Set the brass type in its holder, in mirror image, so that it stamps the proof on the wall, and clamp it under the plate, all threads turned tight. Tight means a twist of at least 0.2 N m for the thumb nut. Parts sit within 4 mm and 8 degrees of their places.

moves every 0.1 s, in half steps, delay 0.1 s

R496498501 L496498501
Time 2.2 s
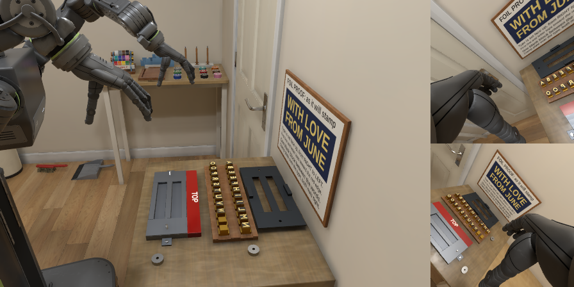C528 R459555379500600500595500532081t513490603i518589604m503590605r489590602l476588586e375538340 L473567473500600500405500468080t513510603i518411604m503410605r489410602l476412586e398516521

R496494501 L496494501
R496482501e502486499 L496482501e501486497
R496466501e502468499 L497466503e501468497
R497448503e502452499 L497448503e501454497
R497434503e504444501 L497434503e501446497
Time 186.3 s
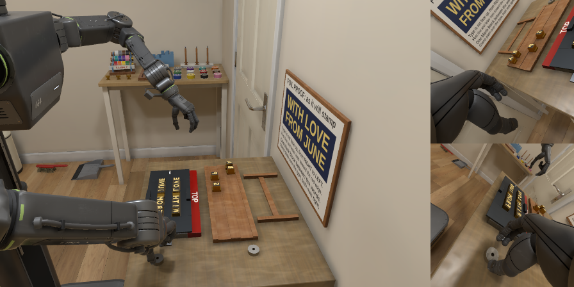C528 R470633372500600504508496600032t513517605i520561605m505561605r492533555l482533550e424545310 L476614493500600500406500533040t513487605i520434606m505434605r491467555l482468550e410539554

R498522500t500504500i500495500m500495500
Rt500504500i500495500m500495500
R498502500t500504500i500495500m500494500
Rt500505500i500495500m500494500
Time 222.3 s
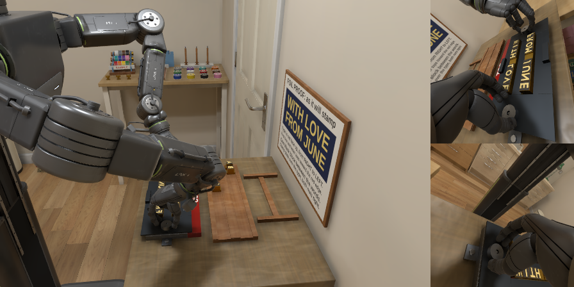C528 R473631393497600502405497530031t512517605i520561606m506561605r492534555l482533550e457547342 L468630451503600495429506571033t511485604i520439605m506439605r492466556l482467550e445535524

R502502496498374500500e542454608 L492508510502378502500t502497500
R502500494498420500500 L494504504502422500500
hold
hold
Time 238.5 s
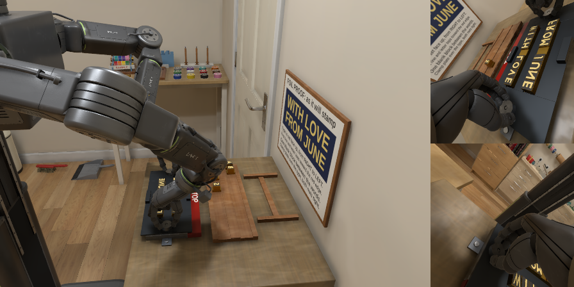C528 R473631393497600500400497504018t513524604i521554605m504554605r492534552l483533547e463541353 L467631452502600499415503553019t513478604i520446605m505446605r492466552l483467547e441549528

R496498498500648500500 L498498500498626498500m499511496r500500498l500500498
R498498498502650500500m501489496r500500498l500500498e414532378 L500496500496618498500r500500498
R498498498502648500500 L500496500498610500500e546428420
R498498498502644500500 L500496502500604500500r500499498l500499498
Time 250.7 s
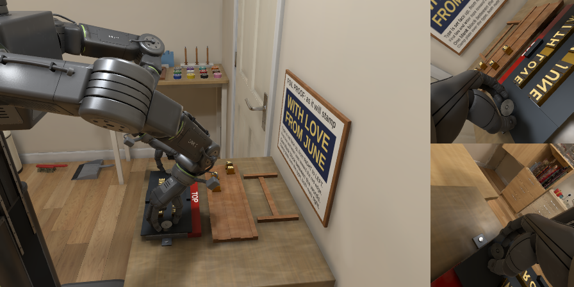C528 R473631393497600498411496454031t513517604i520561605m505561605r491534555l482533550e466539361 L467631453503600500400503506031t513483604i520439605m505439605r491466555l482467550e443555523

hold
hold
Rt500504500i500496500m500496500 L498500500t500497500i500504500m500504500
R496502498500502500500t500509500i500495500m500495500 L498500500500502500500t500491500i500509500m500509500
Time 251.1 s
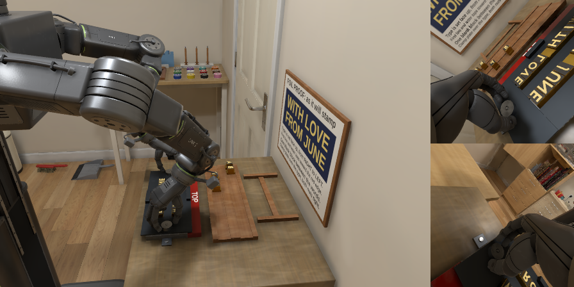C528 R473631393497600498412496452031t513517604i520561605m505561605r491534555l482533550e466539361 L467631453503600500400503504031t513483604i520439605m505439605r491466555l482467550e444555522

R496502498500504500500t500510500i500494500m500495500 L498500500500504500500t500498500i499501500m500501500
R498500500500508500500t500504500i500494500m500495500 L498500500500508500500t501490498i499504499m500504499r500500499l500500499
R498500500500512500500t500499500i500494500m500495500 L498500500500512500500t502482494i499507497m500507496r500500497l500500498
R498500500500516500500t501506498i500496499m500497499 L498500500500518500500t502475492i499511497m499511496
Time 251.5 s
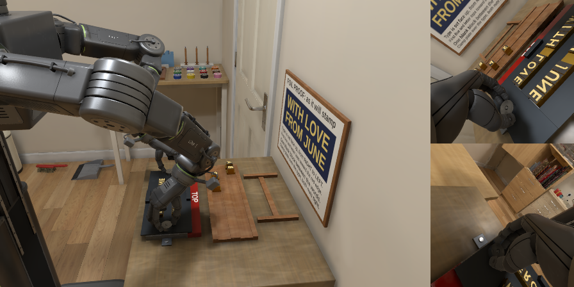C528 R473631393497600498411496455021t512522605i520556606m505556606r491534555l482533550e466539361 L467631453503600500400503507021t513478604i520444605m505444605r491466555l482467549e444555522

R498500500502528500500t502517495i499493497m500494497r500500498l500500498 L498498500500526498500t502477492l501500498
R500500500500542500500t503527490i498490496m500491495l501500498e494506480 L500498500500542500500t502477492i498510497m499510496r500500498l501500498
R498500498500576500500t504527490i498488496m500490495r500500497 L500500500500574500500m500510496r500500498
R496498498500610500500m500489495l501501498e476506434 L500500500500606500500r500500498l500500498e480448546
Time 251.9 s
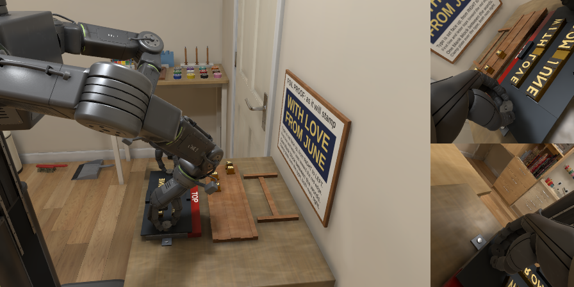C528 R473631393496600499406496466019t512523604i520554605m505554605r491534554l482533549e465540358 L467631452503600499402503519018t514476604i520446605m504445604r492466552l483467547e443553525

R496498498500634500500i498487496r500500498 L498500502500628500500r500500498l500500498e484440536
R496500498500646500500r500500498l500500498e440528382 L498498500498634500500
R496500498500650500500m499490496r500500498l500500498e424540372 L500498500496628498500t499477491m500508497r500500498l500500498
R496498498502652500500 L502496500496620498500
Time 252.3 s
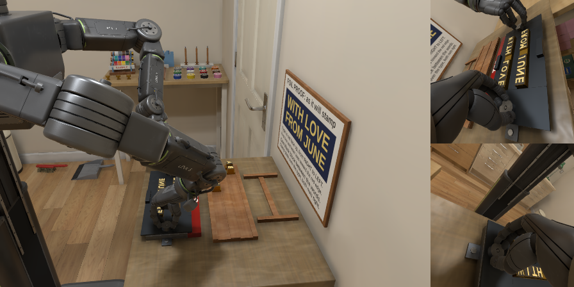C528 R473631393497600501408497540018t512523604i521554605m505553604r492534551l482533546e460542346 L467632452501600498439502579017t515476604i519447604m504446604r492466550l482467545e441544530

R498498496502650500500t505526490i497489496r500500498l500501498 L502496500496612498500e548420418
R498498498502646500500 L502496502500608500500e540452424
R498500498502638500500e428492424 L500498504502606502500t498475491i500507498m501506498r500499499l500499499
R498500498502628500500i498488496r500501498l500501499e440490442 L500500504506606502500i500504499m501504499e526508446
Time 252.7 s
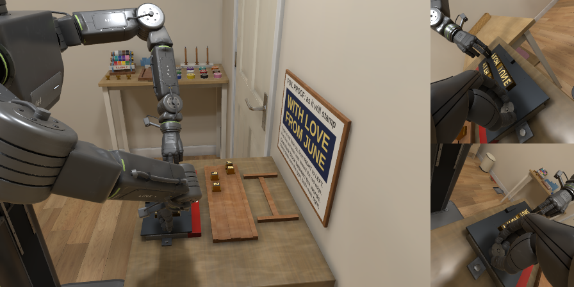C528 R473631393499600501466499594018t511523604i520554605m504554605r492534549l482534544e447545327 L467631452501600494495506600016t515478604i519450603m504449603r492466549l482467544e447531520

R498500500504608500500e456490460 L500504502504598500500t497479493i500501500m500503499e520528458
R496498500506588498500e470492476 L500504500504590500500t501483494i499504498m500506497r500499500l500499500e512544470
R494498504506574500500e464514474 L500504500502586500500t501482493i499505498e512550474
R494500506504576500500t507524491i498485495m500488495r500501499l500500499e474516482 L500504498502596500500t502482493m500508497r500499500e512564468
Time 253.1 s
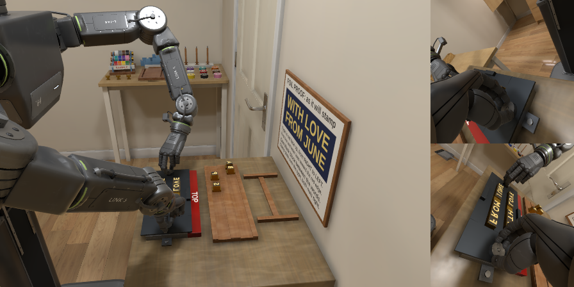C528 R473632392500600501524499597017t511525604i520555605m504555605r492534548l482535543e439543320 L467630453498600496547504588012t513473603i519449604m505447604r492465548l482465543e451533513

R494500504502584500500e436572468 L500504498502612500500t501481492i499506498e512572454
R496500504502598498500 L500506500500628498500
R498498500502612496500t511526490i497489496r500501500 L500506500500636498500
R502496498502596494500 L500504500500612500500
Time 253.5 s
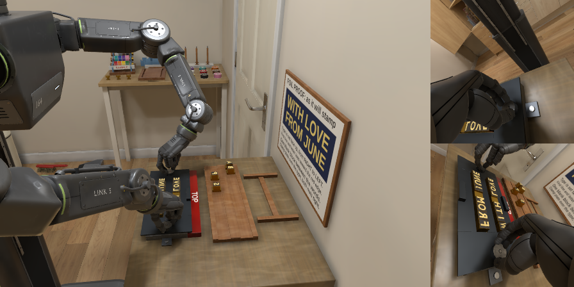C528 R472632393499600501563499577017t506524604i521552605m504555605r492535547l481535542e432550315 L467630452497600498590504544012t516473603i520449604m505447604r492465548l482465543e453541507

R502496498502564494500t515525490 L500504500500570500500
L500504502500534500500
hold
Rt515524490i497486495
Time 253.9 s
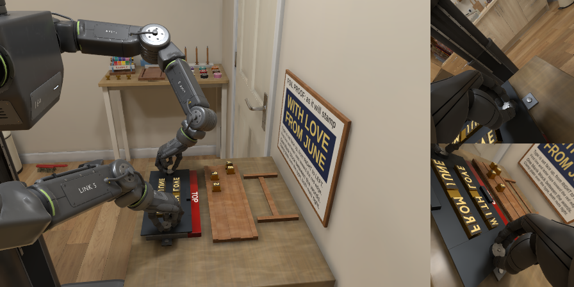C528 R473632393502600502586497551017t507525604i520554605m505556605r492536547l481535542e427558315 L467630452496600500600504507012t517472603i519448604m505447604r492465548l482465543e455544497

hold
Rt513522492i497487496m500488495 Lt498482493m500508496r499499499
Rt506511497i499494498m500495498 Lt498486495i499506498m500505497r499500500l500500501
Rt499500500i501500500m500501500 Lt496497499i500499500m500499499r500500501l501501503
Rt499499500i500501500 Lt495508501i501493501m500493500r500502506l501502505
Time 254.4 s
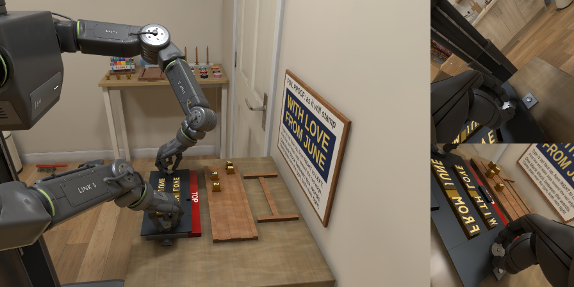C528 R473632393503600502586497551018t508525604i520555605m505556605r492536547l481535542e427559315 L467630452496600500600504506011t517472603i519448604m505447604r491464547l482465543e455544496

Rt500499500i500502500m500502500 Lt495511502i501491501m501492501r500502507l501502506
Rt501499500i499502500m500502500 Lt496514502i501490502
Rt501497500i500504500m500504500 Lt496515502i500495501r500500503l500500501
Rt503494500i499504500m500504500r500500501l500499503 Lt496516502i500499500m500499500l500500501
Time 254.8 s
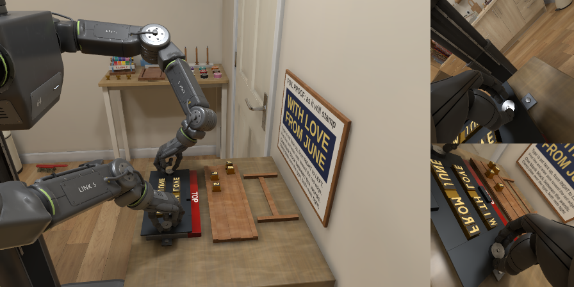C528 R473631393503600502586497550022t507522604i521556605m505557605r492536547l481535542e427559315 L467630453496600500600504506019t515472603i520441605m505440605r491466553l482467549e455544497

Rt505494500m500502500r500498505 Lt496517502
Rt504497500r500499504l501498505 Lt499503501
Rl501499502 Lt501496500
R496496502500486498500r500498503l500500501 L494496502500486500500
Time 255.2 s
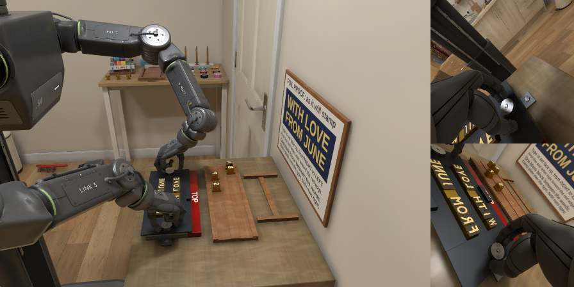C528 R473632393503600502586497550032t511517604i520561605m505561605r492534551l482534546e427559315 L468631452496600500600504506037t511489605i520439605m505439605r492466555l482467550e455544496

R496492502500466498500r500498503l500500501 L496494502500466500500
R496492500498438500500 L496492502500432500500t501498500
R496494502500416502500e526446500 L498494504500400500500
R498494502500408500500r500501501l500500501 L498494504500384500500
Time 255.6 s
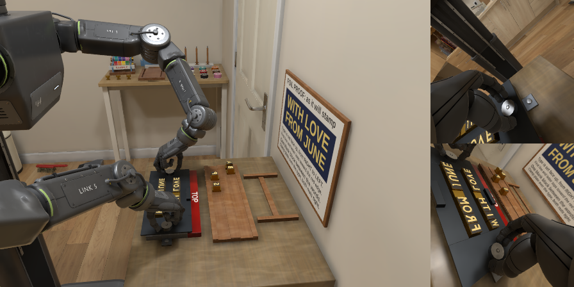C528 R473631393502600502578497563031t512517604i520561605m505561605r492533554l482533547e427556314 L467630452496600500598504521032t512483605i520439605m505439605r492466555l482467550e455544500

R502492502502410500500l500500501 L498496504498384500500
R506494498502418498500l500500501 L498496502498390500500
R508494496502418498500r500500501l500500501e540478524 L496498500498396500500
R506496498502412498500l501500501e530510524 L496498500498400500500
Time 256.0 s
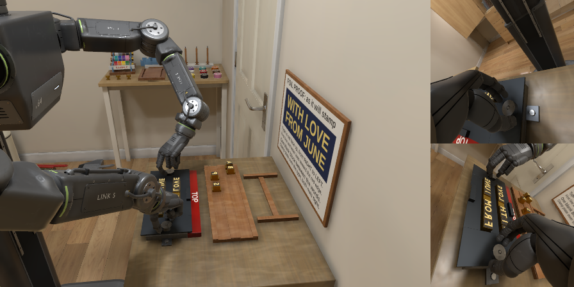C528 R472631393500600502538498593031t512517604i520561605m505561605r492534555l482533549e434546316 L467630453498600498567503574031t513483605i520439605m505439605r492466555l482467550e450542514

R500494504504396498500 L496498500498402500500
R496494506504380500500 L496498500498402500500
R496492506506382500500l500500501e556524554 L498498502498412500500
R498494506504396502500 L498498502498426500500
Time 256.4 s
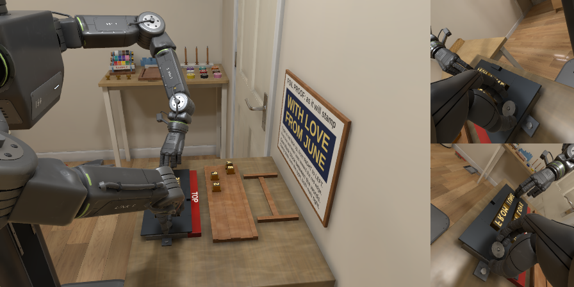C528 R473631392500600501485499599031t512517604i520561605m505561605r492533556l482533549e439549320 L467630452499600497518503598031t513483605i520439605m505439605r492466555l482467550e446537522

R498496504502414502500 L498498502498440500500
R498496502500424500500 L498498500500450498500
R498498502500422500500e548500556 L498498498500448498500e504480490
R498500502500400500500e562488576 L498498500500430498500
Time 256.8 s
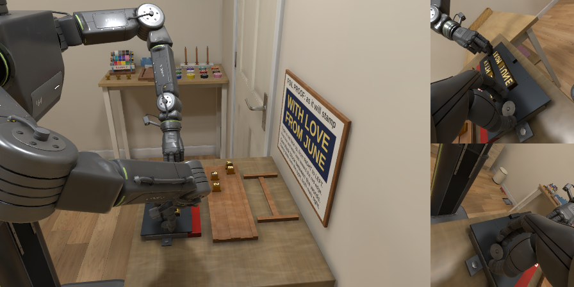C528 R473630393498600503437497578031t512517604i520561605m505561605r492533556l482533550e447551328 L467630452500600496481504598031t513483605i520439605m505439605r492466555l482467550e447530521

R498502502500376500500e580466608 L498500502500406500500e494520512
R500504502498356500500e584452630 L498502506502384500500e486560530
R502506502498358500500e572454628 L496504506502370502500e472610544
R502504500498396500500 L494510508502362502500e472642530
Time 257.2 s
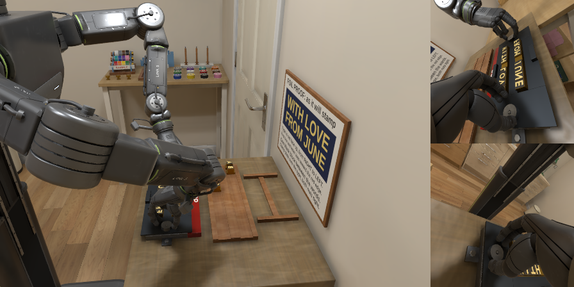C528 R473631393497600502404496527031t512517604i520561605m505561605r492533556l482533550e458547342 L468630451503600495439505579031t513483605i520439605m505439605r492466555l482467550e446532522

L492512510502366502500e484634498
R498500496498476500500 L492510506502402502500
hold
L498500498
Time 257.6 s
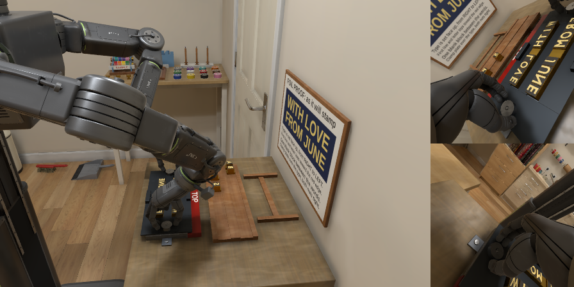C528 R473631393496600500402496483031t512517604i520561605m505561605r492533556l482533550e463543353 L467631453503600499402503521031t513483605i520439605m505439605r492466555l482467550e443551524

L500500500500492498500
hold
hold
L498498500
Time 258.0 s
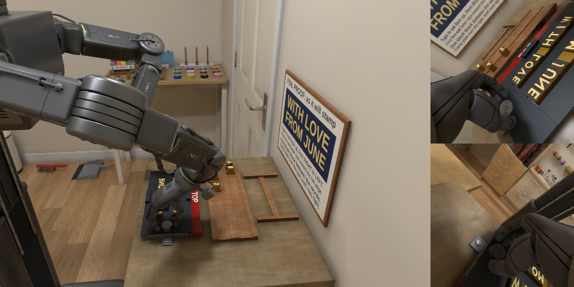C528 R473632393496600499402496482031t512517604i520561605m505561605r492533556l482533550e463543354 L467632452503600499401503511031t513483605i520439605m505439605r492466555l482467550e443554523

Rt501503500i500497500m500497500 Lt500496500i500503500m500503500
Rt501508500i500491500m500491500 Lt500490500i500508500m500509500
Rt501502500i500498500m500499500 Lt500494499i500502500m500502500
Rt501513498i499494499m500494498r500501499l500500499 Lt502481494i499508498m499508497r500500498l500500498
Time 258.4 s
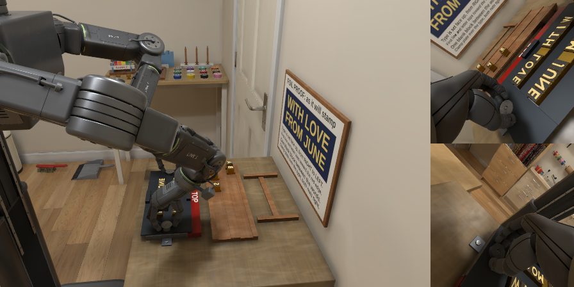C528 R473632393496600499402496482026t512520604i520558605m505558605r492533556l482533550e463543354 L467631452504600499401504511025t513480605i520441605m505442605r492466555l482467550e443554523

Rt503527490i498488495m500488494r500500498l500500498 Lt504467485i498514495m499514493
Rt505540479i497480491m499480490r500500497 Lt505460477i497520492m499519490r500500497l501500498
R498498500500506500500i498480492l501500498 L500498500500506500500t505462478l501499498
R498498500500524500500t506539478i498479492m499481491r500500498l501500498 L500498500500524500500t505461477i497520492m500519491r500500498
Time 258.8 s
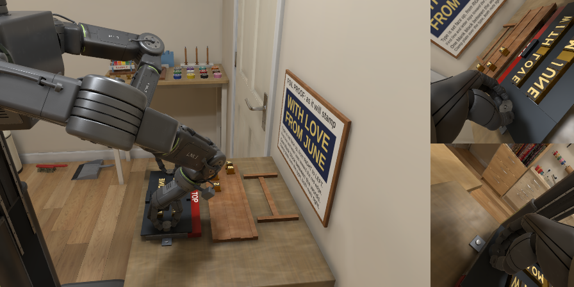C528 R473632393496600499402496482018t513524604i519555605m505555604r492534554l482533549e463543354 L467632452503600499401503511018t513475604i520445604m505445604r492466553l482467548e443554523

R496498500500546500500i498478491r500500498 L500498500500546500500r500500498l500500498
R496498500500562500500r500500498l500500498 L500498500500562500500r500500498l500500498
R496498500500570500500t507538478m505485493r500500498l500500498e480502456 L500498502500572498500t505460477r500500498e480470540
R496498500500572500500 L500498502500574498500
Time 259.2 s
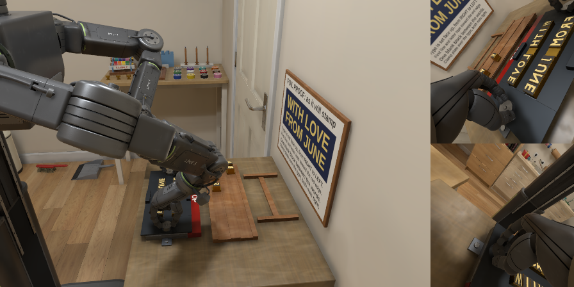C528 R473632393496600500400496505016t509525604i515555605m499551603r492533551l482533546e462544350 L467632452503600499406503535017t515476604i518446604m508445604r492466551l482467546e442551526

R496498500500574500500r500500498l500500498 L498498502498574500500t501460477r500499498l500499498e486470526
R498500498500574500500 L498498500500572500500
R498500496500568500500t513536480r500501498l500501498 L498498500498566500500t495464481i500517494m497516493r500499498
R496504492500548500500t512531483i502482493m500484491 L498498498500546498500t494463480i500519493m497518492l500499499
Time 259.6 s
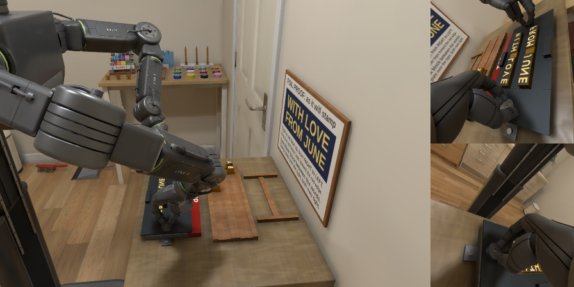C528 R473631394497600501410496544006t505532601i515550603m505550604r492533549l482533544e458544342 L467632453502600498427503569016t521474604i517445605m507446604r492465549l482466544e440546531

R498504492t512528485i502484494m500485492 L498498498500526500500t493462478i500521491m497518491r500499499
Rt513526487i502486495m501488493r499501499l500501499 L498498498
Rt513522490i502488496m502491496 Lt492464479i499520492
Rt511517493i501491497m501493496 Lt492466480i497519492m504516492
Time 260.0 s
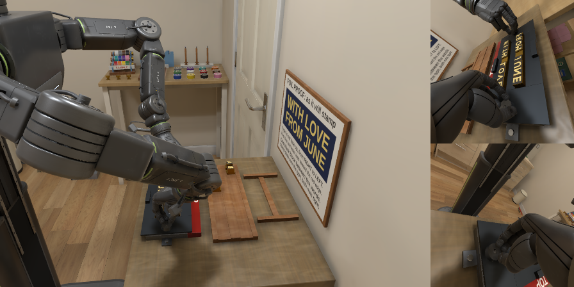C528 R473631394497600503418496557003t504533601i518549604m505548603r492535548l482534543e455544338 L466632452502600496439504579011t519471603i521448604m499447604r492464547l482465543e441542530

Rt509512496i500493498m500495498r500501499 Lt493468482i497514495
R496506490498500500500t509510497i500495499m500496498r500501500 Lt494476489i497509497m504514494
Rt508503500i501499500m500501500r500500501l500500501 Lt497493498i500504499m499507498
Rt508492502i501507501m500508501r500499503l501499505 Lt499500500i500501500m496502499
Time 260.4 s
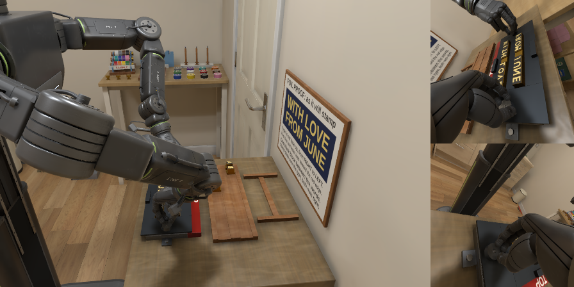C528 R473631394497600502419496558003t505533602i518549604m505548604r492535547l482535542e455544338 L466632453502600496439504579013t519472603i522448605m503445605r492464547l482465543e441542530

Rt508486503i502511502m500512502r500500505l501497505 Lt500501499i500500499m498500499
R496506490t509484503i501513502m500511502r500499504l500498506 Lt499501499i500499499m499499499
Rt510483503i501512501 Lt499501499i500498499m498498499
Rt512482503i500504500r500500502 Lt496507501i500493501m500493501r500501502l500500501
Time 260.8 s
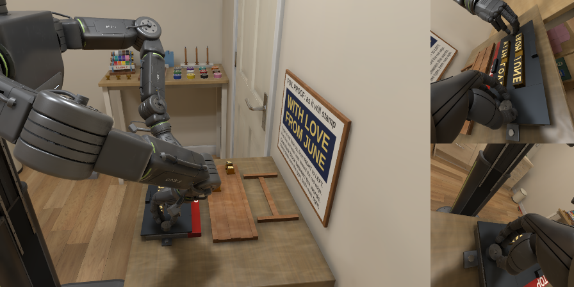C528 R473631393497600502419496558020t506527602i520560606m505560605r492534552l482532548e455544338 L467632452502600497439504579017t520475603i522446604m500445604r492464547l482465543e441542530

Rt513483503i500500499r500500502 Lt493508501i500491501m502493501r500501503l500502504
Ri500498500 Lt492509501i497492501m504496501l500501503
Rt499502500r500500502 Lt494505500i498498500r500501505l501502504
R496496502500496498500t495506499 L496496502500496498500t498501500i498501500m503501500l501501503
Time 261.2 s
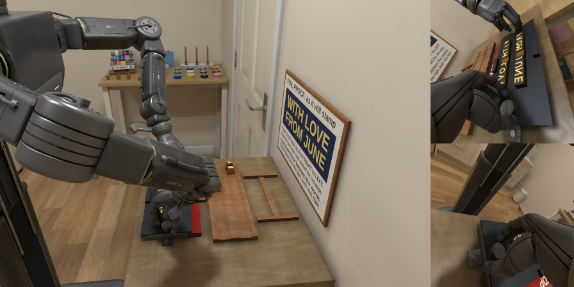C528 R473632392497600502419496558038t519510605i520562605m505561606r492534554l482532550e455545338 L468632452502600497439503579033t513484604i521437605m502438605r492465550l481466546e441542530

R496492502500478498500r500500501 L496494502500478498500t500498500m503500500r500501504l501501503
R498490502500456500500t497504500 L496492500500456500500
R500492502500430500500 L498494500500430500500l500500501
R500496500500408500500e534500564 L500498500500410500500r500500501l500500501
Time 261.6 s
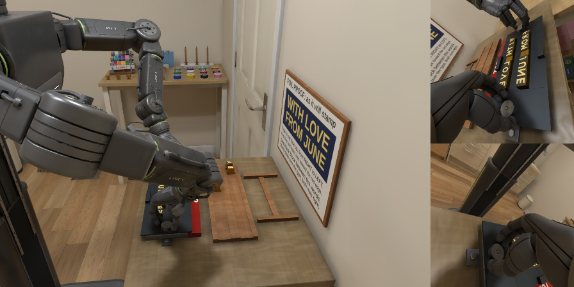C528 R473631393497600502411497546032t513517604i520561605m505561606r492534555l482532550e456544339 L467631452502600498428503570031t512483604i520439605m505439605r492467555l482467549e440544531

R498502502500396500500e540494580 L498502500500396500500
R498506502500398500500e540484586 L496504500500396498500
R498504500498426500500 L496504500500424498500
R498502500498458500500
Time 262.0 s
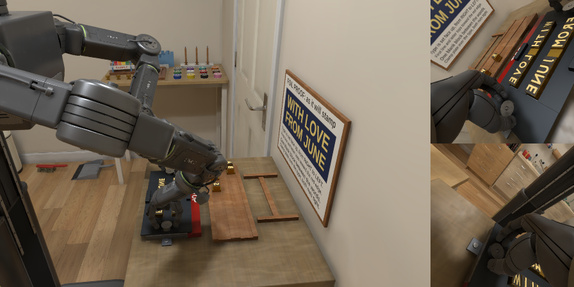C528 R473631393497600501400497494031t513517605i520561605m505561606r492534555l482532550e462544350 L467631453503600499403503523031t512482604i520439605m505439605r492467555l482467550e439556529

hold
hold
hold
hold
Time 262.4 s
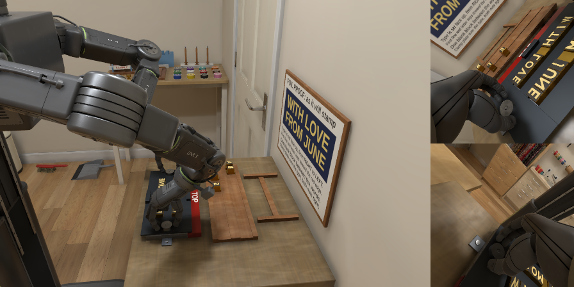C528 R473632393497600499402497482031t513517605i520561605m505561606r492534555l482532550e464542354 L467631452503600499401503511031t512482604i520439605m505439605r492467555l482467550e440560526

Rt500504500i500496500m500496500 Lt500497500i500502500m500503500
Rt500509500i500491500m500494500 Lt500491500i500508500m500508500
Rt500506500i500495500 Lt500498500i500502500m500501500
Rt500505500i500494500m500494500 Lt501487497i499505499m500505499r500499499l500500499
Rt500510497i499494498m500495498 Lt503473489i498510496m500510495r500500498l500500498
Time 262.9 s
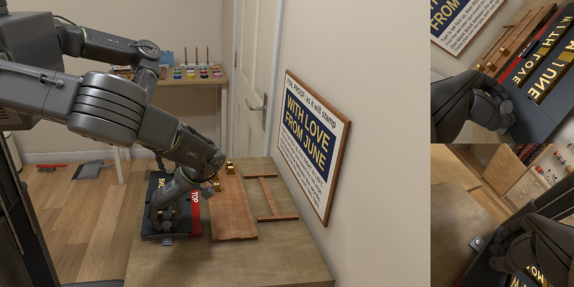C528 R473631393497600499402497482022t513522605i520556606m505556606r492534555l482532550e464542354 L467632452503600500401503511022t512479605i520444605m505444605r492467555l482467550e440560526

Rt502526490i498486495m500488494r500500498l501501498 Lt506461479i498518493m499518491r500500497l501500498
Rt503533485i498484493m499486492 Lt506462479i498518493l501500498
Ri498484494r500500498 Lt506461478i498520492m499518491r500500498l501500498
R498498498500504500500i497483494m499486494r500500498l501500498 L500498498500504498500m500518492r500500498l500500498
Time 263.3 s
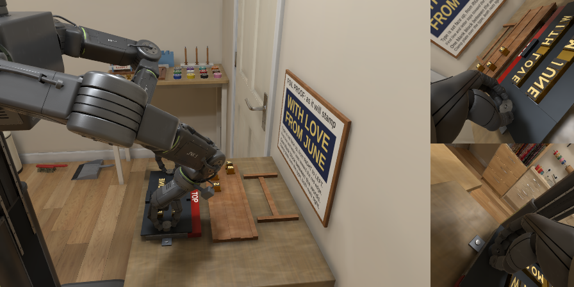C528 R473632393497600499402497482018t513523604i520554605m505554605r492534554l482533548e464542354 L467632453503600500401503511017t512475604i520445604m504445604r492466553l483467548e440560526

R498498498500518500500t504533484i496482493m500485493r500500498 L500498498500518500500r500500498l500500498
R496498498500536500500t506536481i496480492m501483492r500500498l500500498 L500498498500536500500m500517492r500500498l500500498e496472520
R496498498500548500500t506538479i497477491m501482491r500500498l500500498 L500498498500550500500
R496498498500554500500t506534483i498480492m501484493r500500498 L500498498500556500500r500500498l500499498
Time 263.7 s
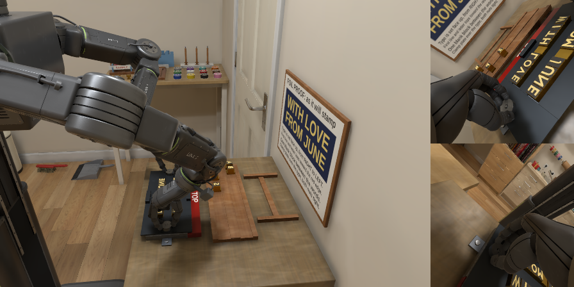C528 R473632393497600499401497490017t511524604i519555605m504553605r492534552l483533546e463543353 L467632453503600499402503519017t513476604i521445604m504446604r492467551l482467546e439559527

R498498496500556500500t507536481m498483492r500500498l500500498e486502466 L500498498500558500500e496458522
R498498496500558500500t508535482i497482493m497484492r500500498 L500498498500558500500
R498498498500558500500t510531485i496485494m498485493r500501498 L500498496498558500500t501462478r499499499l500499499
R498498498502554500500t512528488i496486495m500487494l500501499 L498498496498554500500
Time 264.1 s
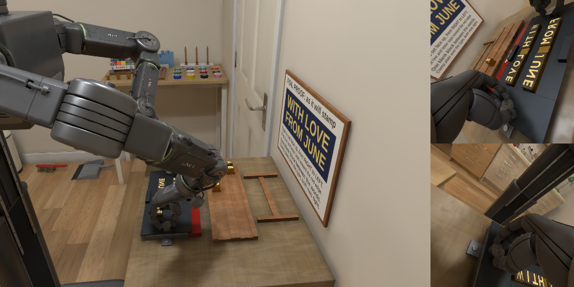C528 R473632393496600500402497520016t507525604i522552605m504554605r492534549l482533544e461543347 L467632453503600499412503547015t518475604i521446604m502448603r492467549l482466544e438553531

R498498500502538500500t514526489i497487495m500487494 L498498496498538498500t496462478i496520492m502513493
Rt515526490i497488496m499487494r499501499
R498498498t515525491m500488495l500501499 L498496494500510500500t493463478i496521491r500499499l500499499
Rt516525491
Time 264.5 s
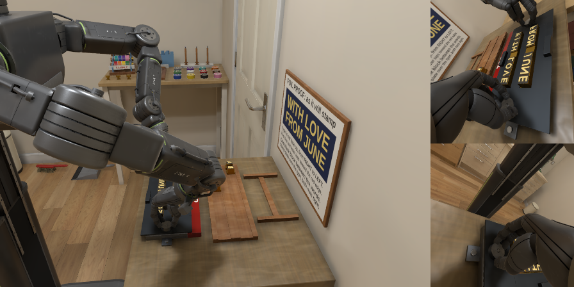C528 R473632393496600501409496541016t506525603i522553605m505554605r492535548l482534543e458544342 L467632453503600497425504566013t521473603i522445605m501450603r491466548l482466543e438549533

Ri496487495r500501499 Lt492464479i494521491m503513493r500499499
Rt517524491m500490496 Lt491465480r500499499
Rt512517495i497491497m500493497 Lt495473488i494515495m502510495r500499500
Rt504505499i499497499m500498499 Lt497492498i500505499m500503499r500500501
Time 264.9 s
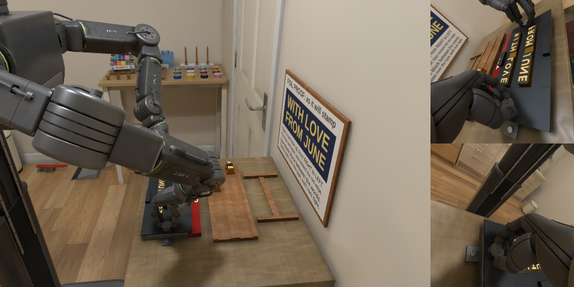C528 R473632393496600502409496542016t507525604i521553605m505553605r491536547l482535543e458544342 L467632453503600498426503567013t521473603i522445605m502449603r492465547l482465542e438548532

Rt500499500i501500500m500501500r500499500 Lt500501500i503501500m499500500r500501500
Rt500499500i500501500m500501500 L498498494t500501500i502500500m500498500r500501500
Rt501499500i500502500m500501500 Lt500501500i502498500
Rt501498500i500503500m500502500 Lt499501500i501497500m500497500
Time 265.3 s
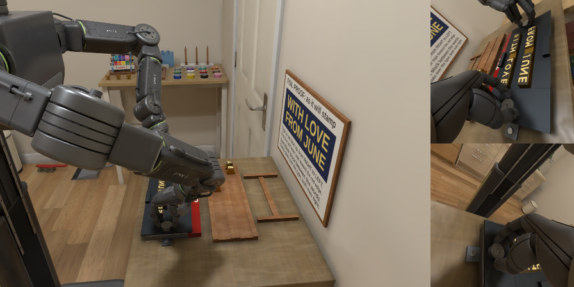C528 R473632393496600502410496542019t505523604i522554606m505555605r491536547l482535542e458544342 L467632453503600498426503567016t522476604i524445605m501449604r492465547l482465542e438548532

Rt503494500i500506500m500506500r500500501l500500501 Lt498506500i500493500m500493501r500500501l500501501
Rt506488500i499510500m500512499r500499503l501498502 Lt494513500i499488500m501484501r500499504l500502504
Rt506488500i499511500m500513499l500498504 Lt493514500i497489500m502485501r500500504l500501503
Rt504493500i499508500m500507500r500499506l500499503 Lt494509500i496493500m503491500r500501503l501502503
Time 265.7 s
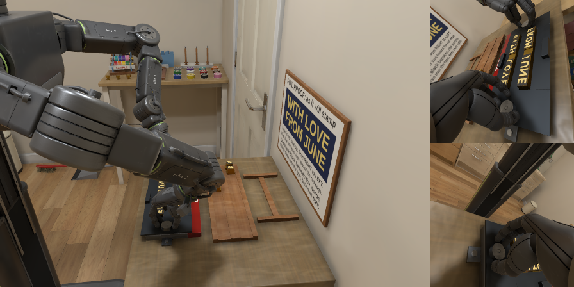C528 R473632393496600502410496543028t507519604i522559606m505560606r492535547l482535543e458544342 L467631452502600498426503567025t520480604i525440605m501443604r492465548l482465543e439548532

Rl500501504 Lt496503500i496498500m503498500r500502503l501501503
Rl501500504 Lr500502503l501501503
Ri499500500r500500502 Ll500500503
Rr500500502 Lr500500502
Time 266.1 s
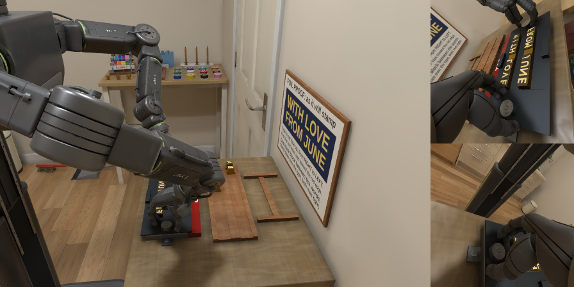C528 R473632393496600502410496543046t512510604i521568606m505569605r492534553l482534547e458544342 L467632452502600498426503567046t513491604i521432605m504432605r492466552l482467547e438548532

L498498500e504492498
R498496500 L498496500m501499500l500500501
R498494500 L498494500r500499501
R498486500 L498488500
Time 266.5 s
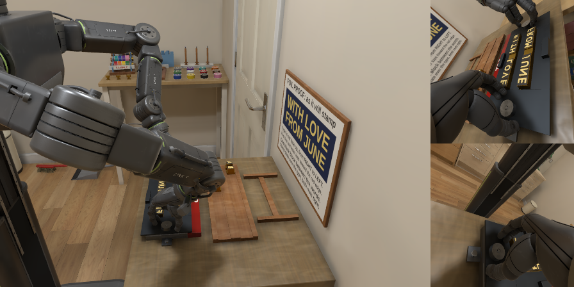C528 R473631393496600502410496543046t512510604i520568606m505569605r492534555l482533550e458544342 L467631452502600498426503567046t513490604i520432605m505432605r492467555l482467550e439547532

R498478500e500482498 L498478500
R498464500 L498464500
R498452498 L496452504
R498446486 L496446516
